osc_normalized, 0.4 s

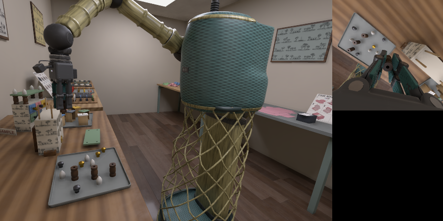R 772 76 238, 2 2 -100, 37 -93 -1, 16. Base. Camera 719 800 394, -45 -86 -25, -89 45 6

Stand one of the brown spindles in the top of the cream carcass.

[0.338, -0.309, 0.254, -0.012, 0.019, -0.403, 1.00, 0.000, 0.000, 0.000]
